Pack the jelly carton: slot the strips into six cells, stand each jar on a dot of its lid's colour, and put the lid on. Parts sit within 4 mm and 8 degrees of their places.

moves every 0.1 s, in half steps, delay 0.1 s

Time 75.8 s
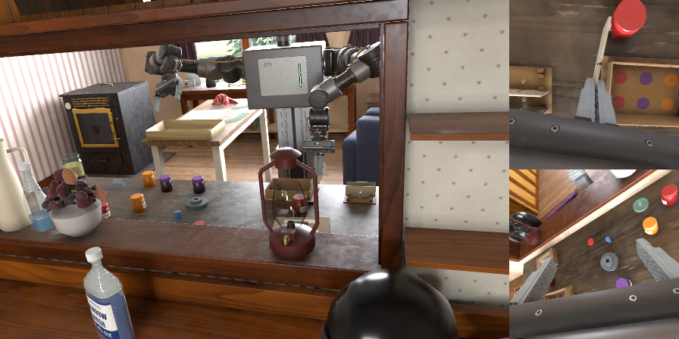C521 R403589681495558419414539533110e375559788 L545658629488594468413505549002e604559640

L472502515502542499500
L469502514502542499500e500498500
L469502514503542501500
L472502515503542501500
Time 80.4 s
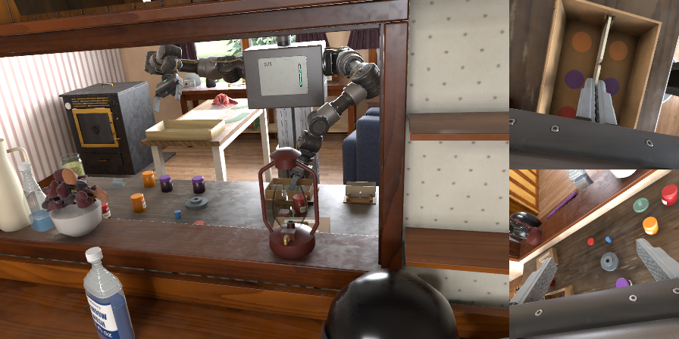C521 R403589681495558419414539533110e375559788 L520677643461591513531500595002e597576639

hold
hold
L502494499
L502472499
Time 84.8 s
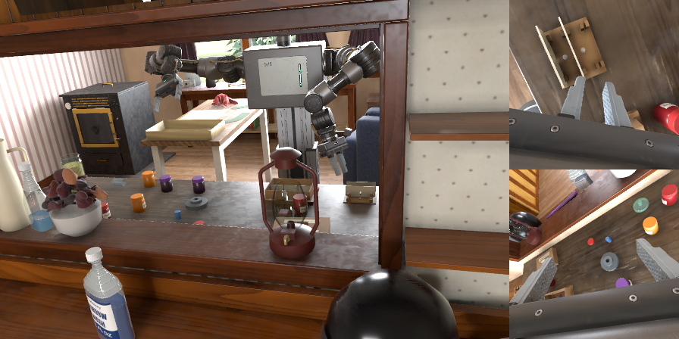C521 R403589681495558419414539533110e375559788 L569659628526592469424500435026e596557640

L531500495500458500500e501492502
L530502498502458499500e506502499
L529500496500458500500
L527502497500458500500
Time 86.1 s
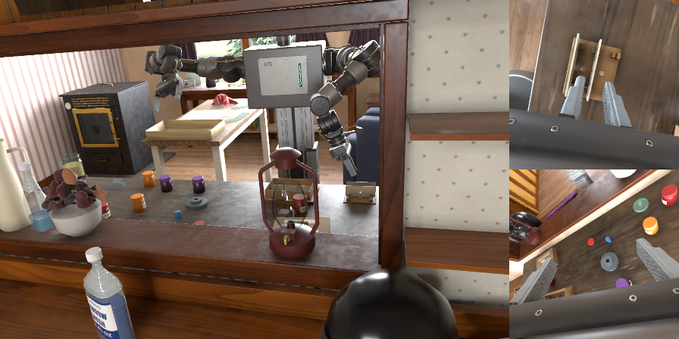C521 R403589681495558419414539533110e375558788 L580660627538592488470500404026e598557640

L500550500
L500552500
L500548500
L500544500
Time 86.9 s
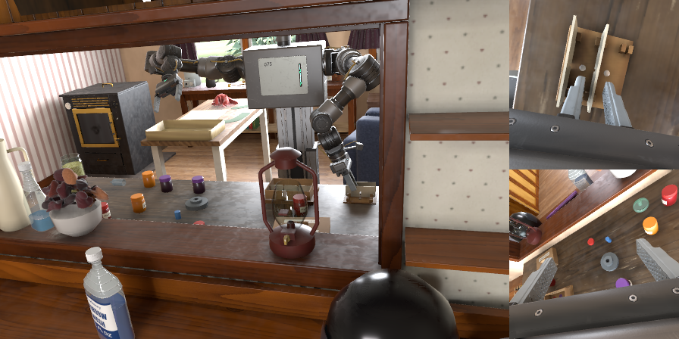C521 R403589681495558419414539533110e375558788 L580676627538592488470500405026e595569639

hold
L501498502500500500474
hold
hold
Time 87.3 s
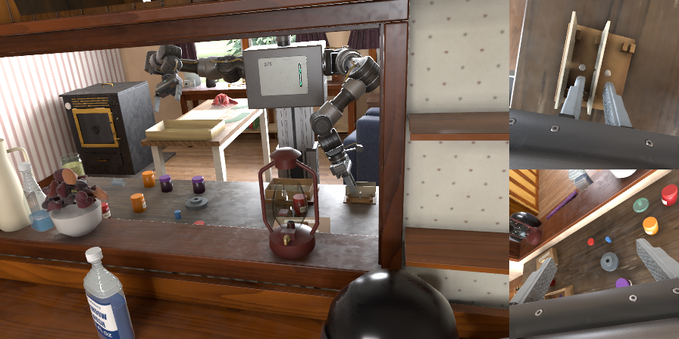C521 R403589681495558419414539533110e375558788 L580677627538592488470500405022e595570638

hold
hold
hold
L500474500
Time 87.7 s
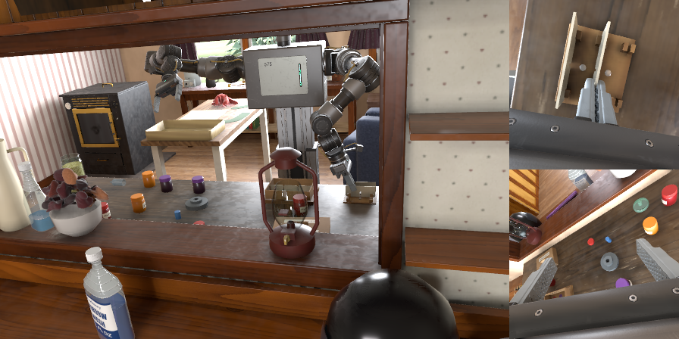C521 R403589681495558419414539533110e375558788 L580677627538592488470500405002e595570639

L496444500500504500500
L483420506500512500500
L468416512500524500500
L453434517500534500500
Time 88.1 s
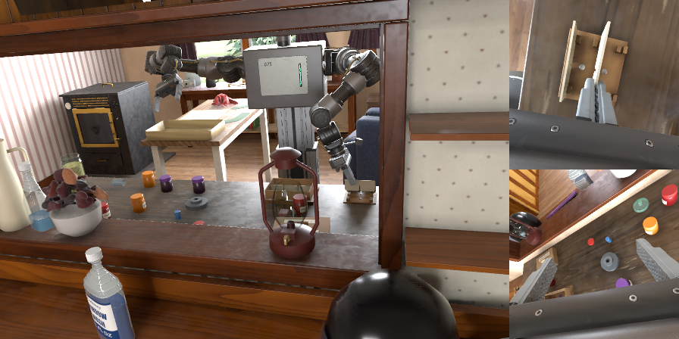C521 R403589681495558419414539533110e375558788 L579668627538592487467500406002e596564639

L445460520502540499500
L440486523502542499500e451480504
L439496521500542500500
L439502521500542500500
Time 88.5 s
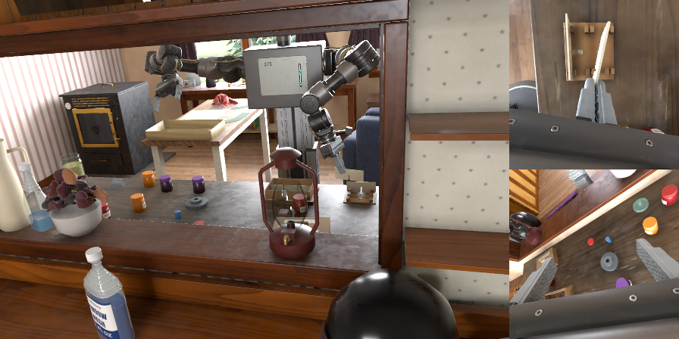C521 R403589681495558419414539533110e375559788 L569659630533592478445500417002e590556640

L439504521500542500500
L442504522500542500500
L442504522500542500500
L442504522501542502500
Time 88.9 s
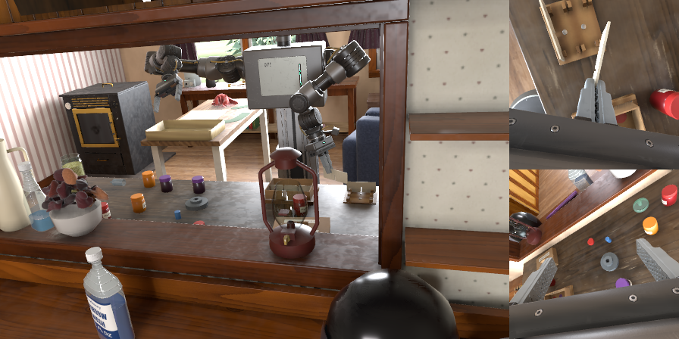C521 R403589681495558419414539533110e375559788 L557660634526592470424501435002e581556641

L438506523501542502500
L440504523500542500500
L438504523500542500500e456500509
L438504523500542500500e458498510
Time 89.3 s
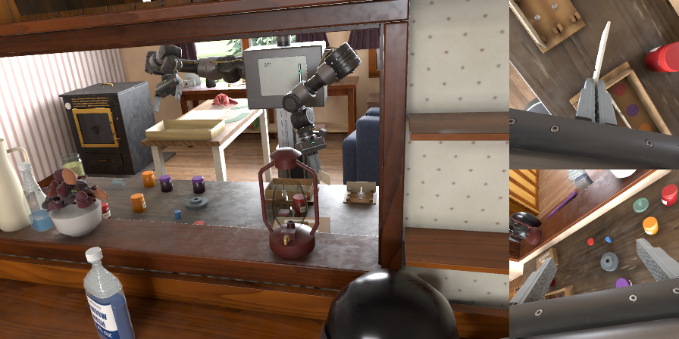C521 R403589681495558419414539533110e375559788 L546660638517592464409500458002e573557642

L440504523500542500500
L441504524500542500500
L441504524500542500500
L439504525501542502500
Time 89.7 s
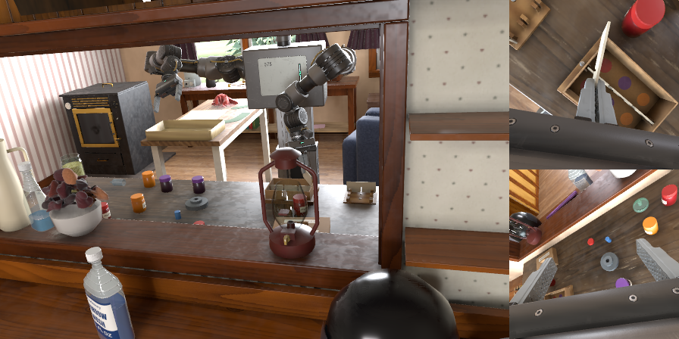C521 R403589681495558419414539533110e375559788 L534661643506592461401501486002e566557644

L439504525501542502500
L441504524501540502500
L444504523500538500500
L452502519500532500500
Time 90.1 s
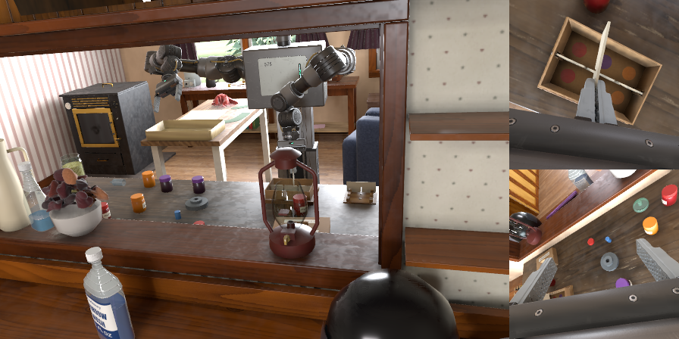C521 R403589681495558419414539533110e375559788 L522662648495592461401500513002e561559645

L463502515500526500500
L478502510501516502500
L493500503
Le496494502
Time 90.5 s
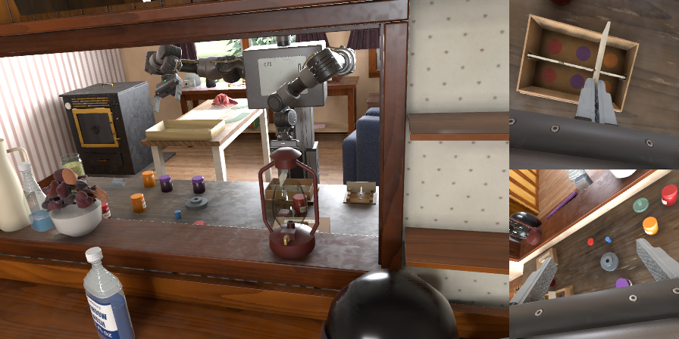C521 R403589681495558419414539533110e375559788 L515663651488592462405500530002e558560646

hold
hold
hold
L498512501
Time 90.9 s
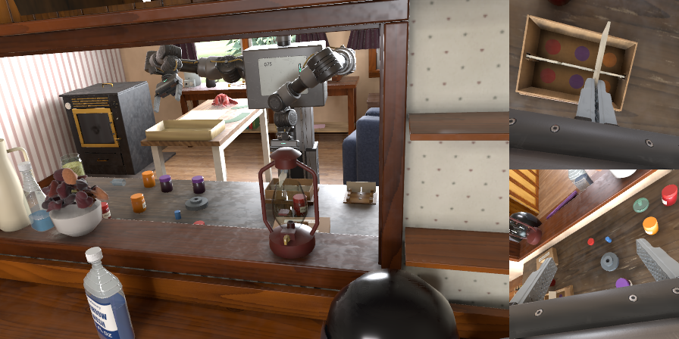C521 R403589681495558419414539533110e375558788 L515662651488592463405500531002e559559646

L498522501
L499530503
L500532500498500501500
L500536500
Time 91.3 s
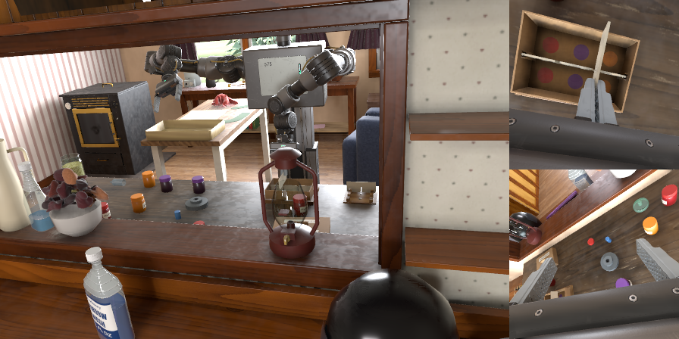C521 R403589681495558419414539533110e375558788 L514666651488592463405500531002e558563645

L500542500
L502544499
L502540499e494528501
L503530501e496520500
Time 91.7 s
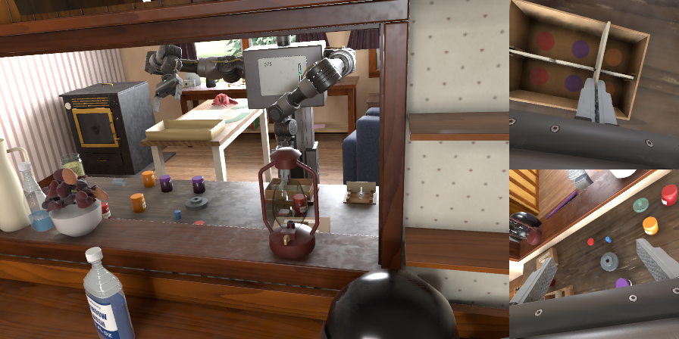C521 R403589681495558419414539533110e375558788 L514673651488592462405500531002e557570645

L500518500
hold
hold
hold
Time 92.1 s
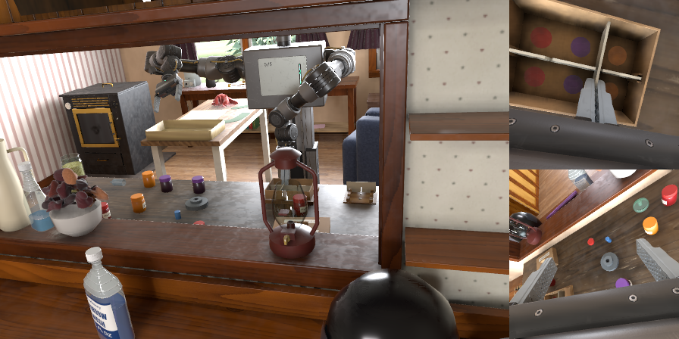C521 R403589681495558419414539533110e375559788 L514677651488592462405500531002e557572646

hold
L500504500500500500514
hold
hold
hold
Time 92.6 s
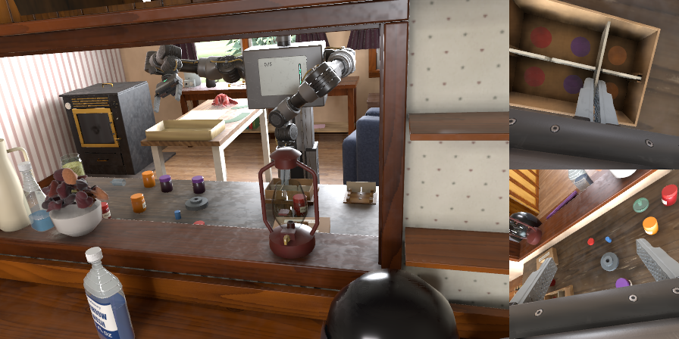C521 R403589681495558419414539533110e375559788 L514678651488592462405500531012e557572646

hold
hold
L501484502
L501458502
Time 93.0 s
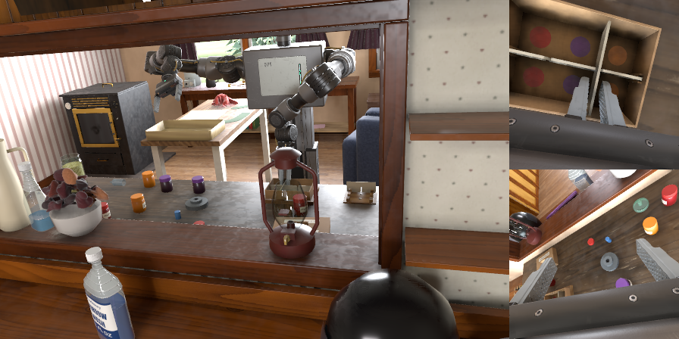C521 R403589681495558419414539533110e375559788 L514678651488592462405500531016e557573646

L508428499500494500500
L521408493500484500500
L539414489502474499500
L555440486502464499500e523442498
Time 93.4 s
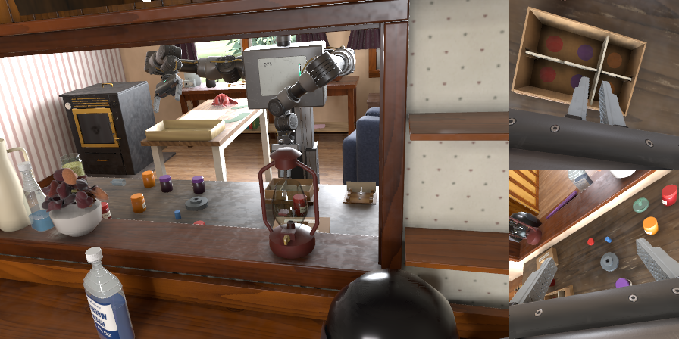C521 R403589681495558419414539533110e375559788 L517664650490592461403500525016e558563645

L563470485500460500510e521466497
L567488483500456500500e520482495
L567498483500456500500e522492495
L565502484502456499500
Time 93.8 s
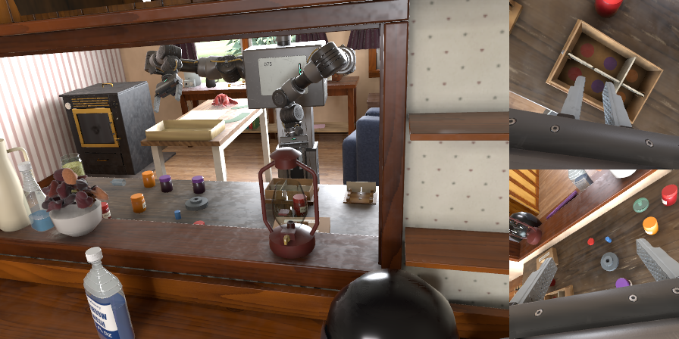C521 R403589681495558419414539533110e375558789 L529658647500592461400499499026e562555645

L565502484501458497500
L566502486499458498500
L566502486500458500500
L567502488500456500500
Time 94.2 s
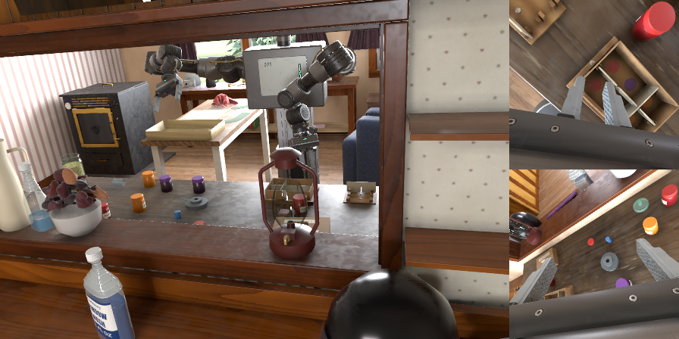C521 R403589681495558419414539533110e375559788 L541659644512592462404500471026e568555643

L566502486500456500500
L564502487500458500500
L566502486500458500500
L564502487502458499500e543496494
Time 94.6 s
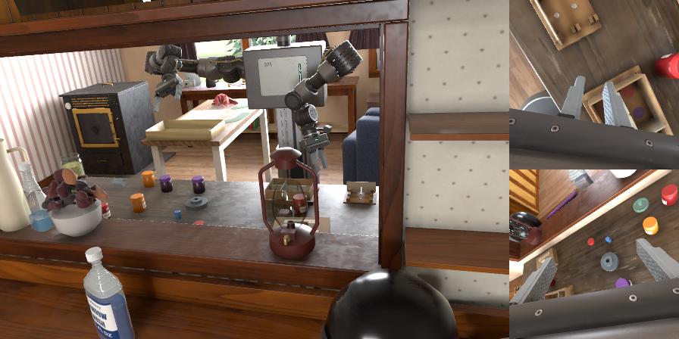C521 R403589681495558419414539533110e375559788 L553659642521592467416500445026e575555641

L565502488502456499500
L562500487500458500500
L565502488500458500500
L564502487500458500500
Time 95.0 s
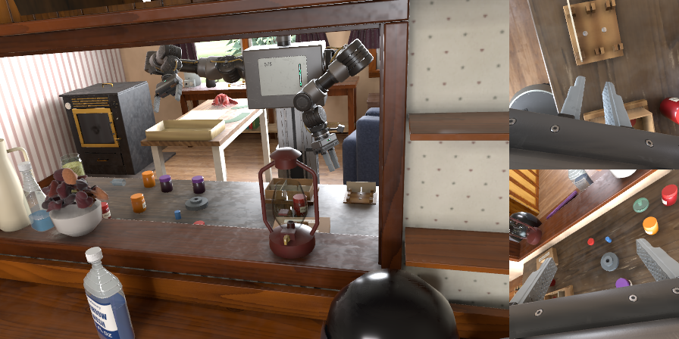C521 R403589681495558419414539533110e375559788 L566659639530592475435500424026e585555640

L563502489502458499500
L560502488500458500500
L552500490500462500500
L542500492500470500500
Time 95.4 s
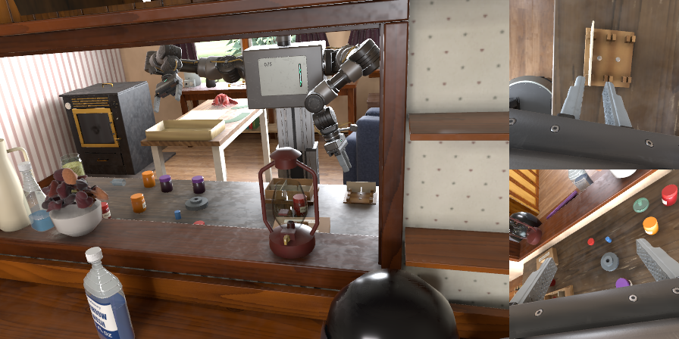C521 R403589681495558419414539533110e375559788 L577660637535592484459500409026e595555640

L529500496500480500500
L516500497
L504500500
L500500500
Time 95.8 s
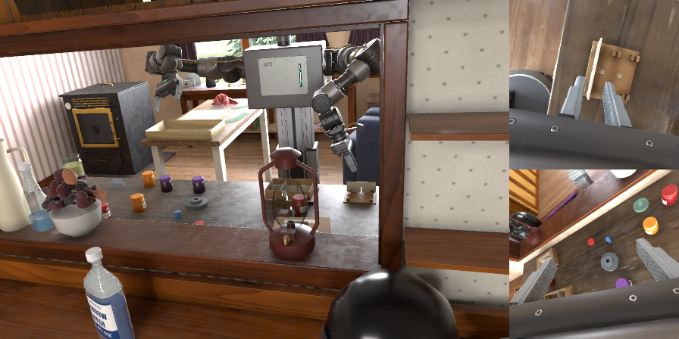C521 R403589681495558419414539533110e375559788 L583660636537592489470500405026e601556640

hold
L500504500
L500518500e490510498
L502536499e489524496
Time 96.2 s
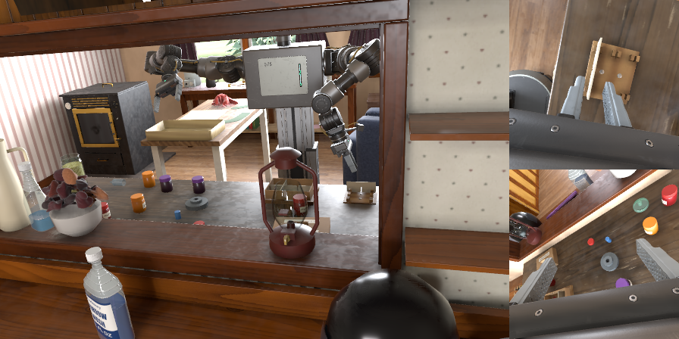C521 R403589681495558419414539533110e375559788 L582660636537592489470500405026e601556640

L500548500e487534495
L502552499
L499548498
L500544500
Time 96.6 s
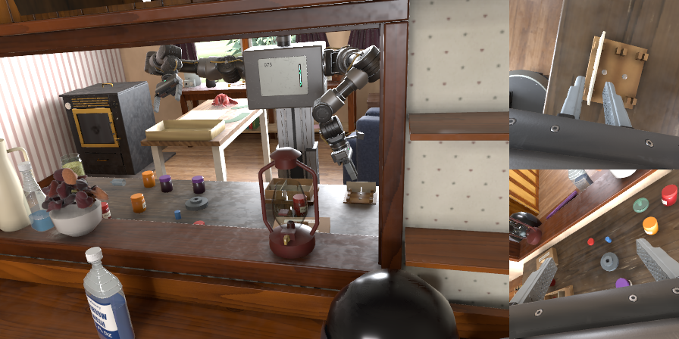C521 R403589681495558419414539533110e375559788 L582669636537592489470501405026e599562639

L500540500
L501536502
L500522500
hold
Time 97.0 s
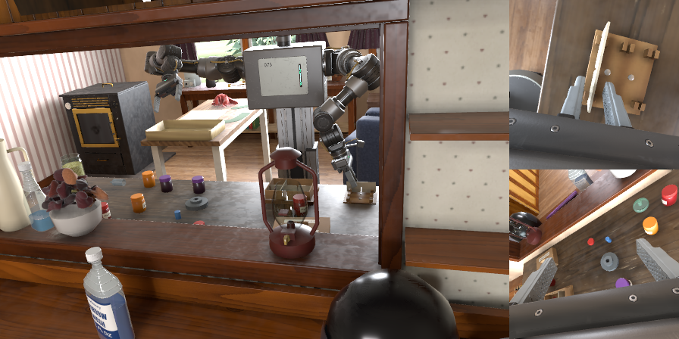C521 R403589681495558419414539533110e375559788 L582677636537592489470500405026e598568639

hold
L500498500500500500474
hold
L502500499
hold
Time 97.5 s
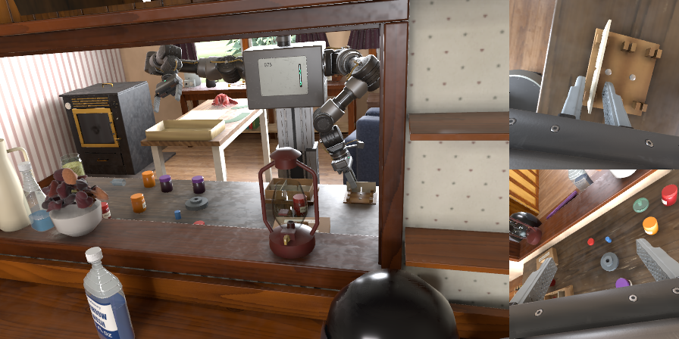C521 R403589681495558419414539533110e375559788 L582677636537592489470500405018e598569639

hold
hold
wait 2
L500474500
L496446502500504500500
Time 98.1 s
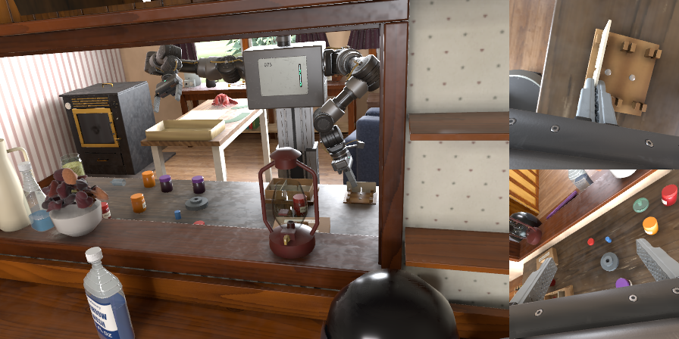C521 R403589681495558419414539533110e375559788 L582677636537592489470500405002e598569639

L484420503500514500500
L472418506499526498500e481428506
L459436507499534498500e469442505
L453462508500538500500
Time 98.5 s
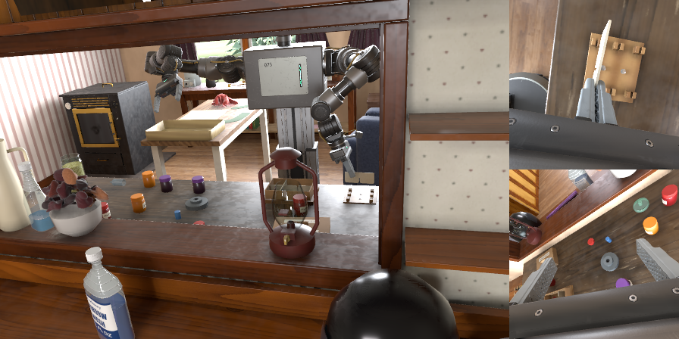C521 R403589681495558419414539533110e375559788 L580665637536592485462500407002e598559639

L450484507500542500500
L450494507500542500500
L450500507500542500500
L451502509500542500500
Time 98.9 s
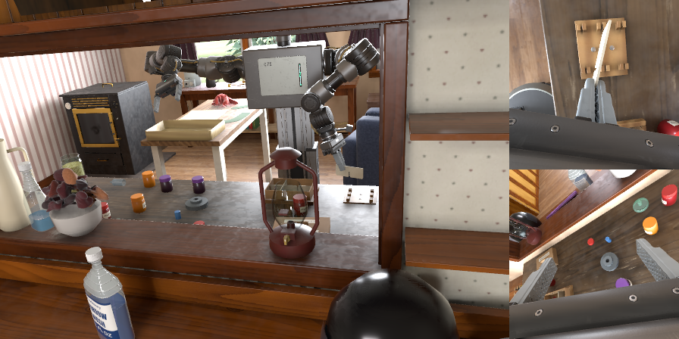C521 R403589681495558419414539533110e375558788 L571659638531592476439500421002e591555640

L449504509500542500500
L449504509500542500500
L449504509501542502500
L449504508501542502500e471500504
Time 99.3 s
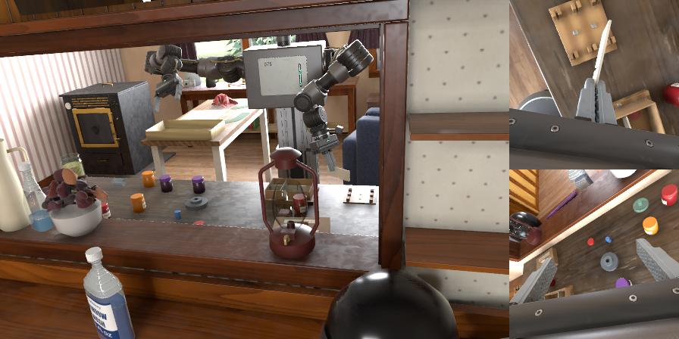C521 R403589681495558419414539533110e375558788 L561660640524592469420500440002e584556640

L449504508500542500500e467500504
L449504509500542500500e469500505
L448504512500542500500
L450504511501542502500
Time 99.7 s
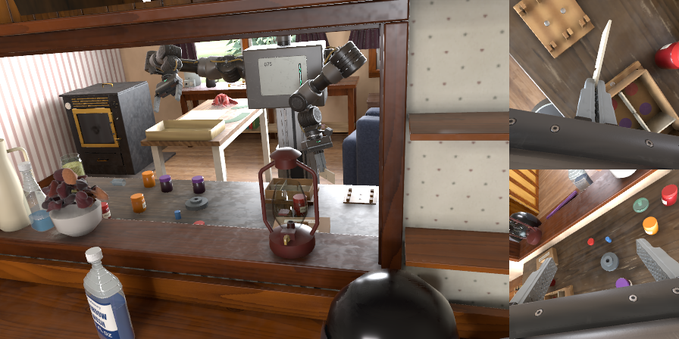C521 R403589681495558419414539533110e375559788 L550661641513592463405500468002e577556641

L449502509500544500500
L449504509500544500500
L450504511500542500500
L450504511501540502500
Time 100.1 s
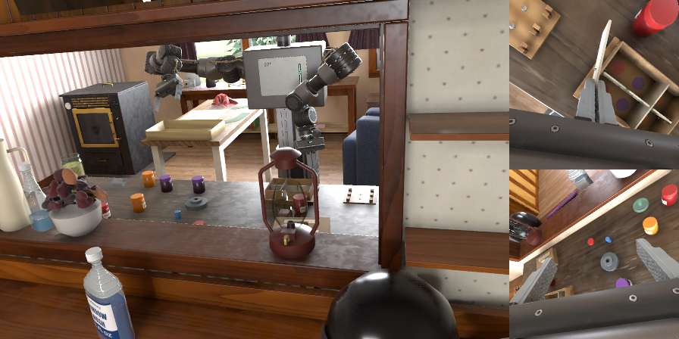C521 R403589681495558419414539533110e375559788 L542661643503592461400501493002e575557641

L450504511501540502500
L453504512500538500500
L460502509500534500500
L470502507500526500500
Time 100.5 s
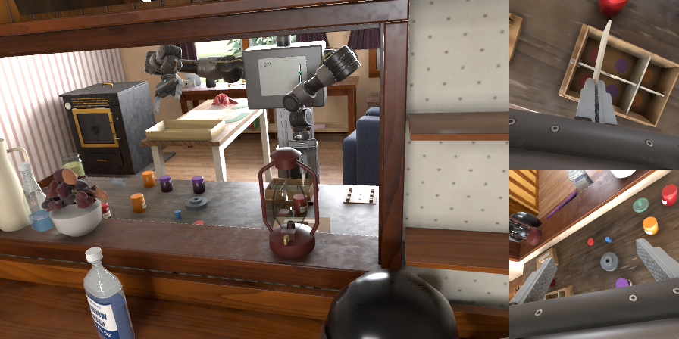C521 R403589681495558419414539533110e375559788 L532662645493592462402500519002e573559641

L484502503
hold
hold
hold
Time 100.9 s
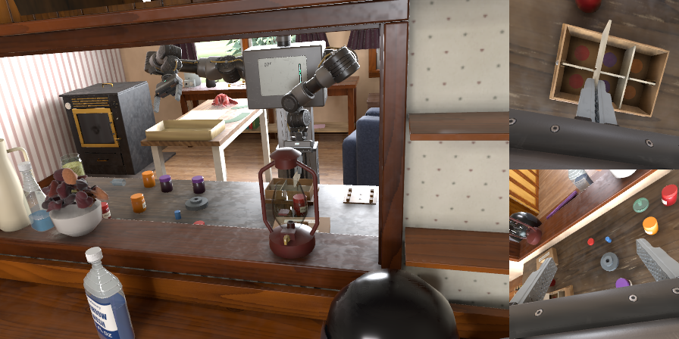C521 R403589681495558419414539533110e375559788 L528663646489592463405500530002e573560641

hold
L501510502501502502500
L502520504
L503530501501500502500e503526497
L502532499e499524498
L500536500501500502500e501530497
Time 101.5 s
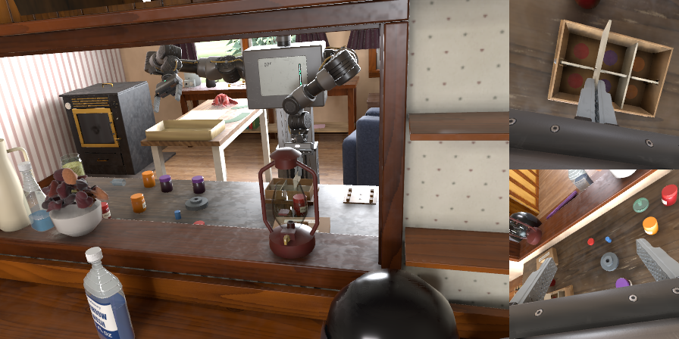C521 R403589681495558419414539533110e375559788 L528666646488592464405500531002e574563641

L499540503e499534498
L500544500
L502540499
L500530500
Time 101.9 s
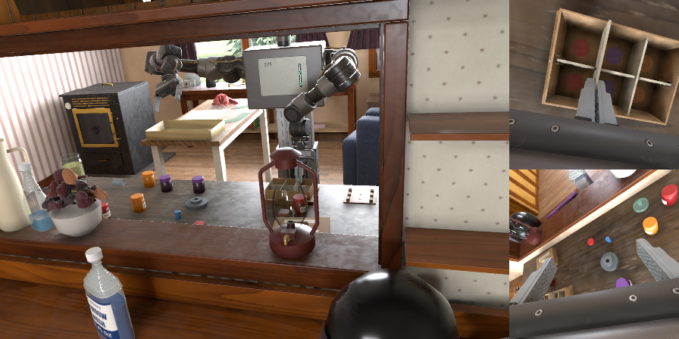C521 R403589681495558419414539533110e375559788 L528673646487592464405499531002e573569640

L500518500e508526499
Le508518499
hold
hold
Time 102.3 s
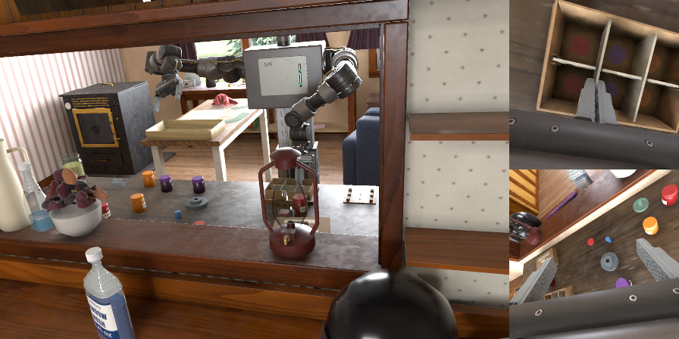C521 R403589681495558419414539533110e375559788 L528677646487592464405499531002e575574640

hold
L502502499500500500514
hold
hold
hold
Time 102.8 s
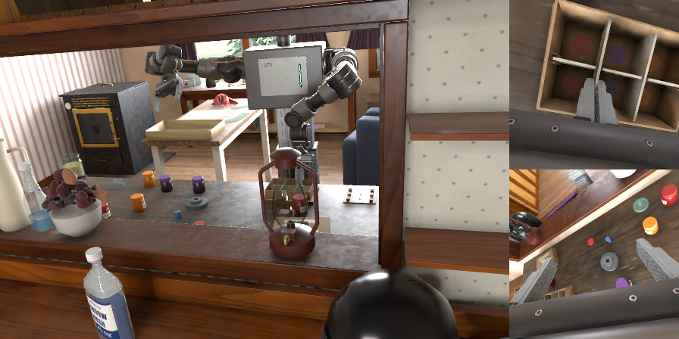C521 R403589681495558419414539533110e375559788 L528677646487592464405499531010e575575640

R500504500 L500496500
R495530504507500501500 L500472500
R488560508513500505466 L502444499
R480594509520500506500 L513414494
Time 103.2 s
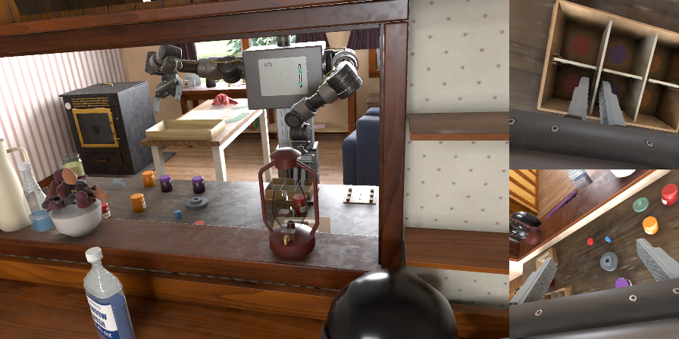C521 R403591681495559419414538534110e375559788 L528676646487592464405499531016e575574640

R476614511526500508500 L527404486
R474626511530498508500 L555412471
R475630513530498508500 L580436458497500499500
R475630513530500508500 L599458447e628460502
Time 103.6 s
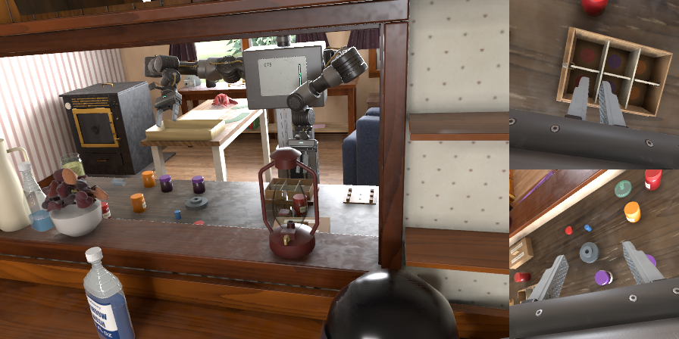C521 R399611683492571430412529538076e374564784 L533660644487592464405499531016e582559640

R475628513528500509500 L604470444496500500500
R473626514528500509500 L604476444
R472628515530500508500 L605476446
R472626515530500508500 L604476444498498501500
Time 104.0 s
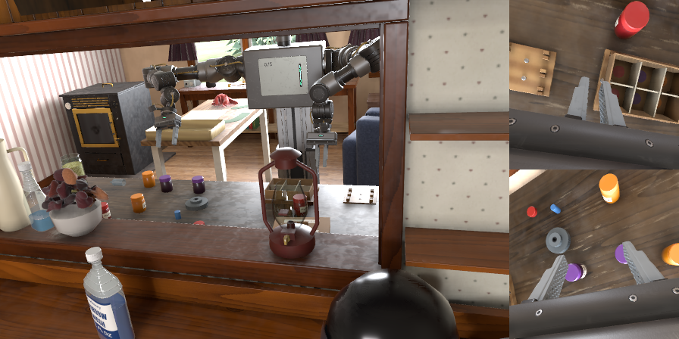C521 R394636685488582444411516542076e372575777 L552653634487591461405499531016e608554641

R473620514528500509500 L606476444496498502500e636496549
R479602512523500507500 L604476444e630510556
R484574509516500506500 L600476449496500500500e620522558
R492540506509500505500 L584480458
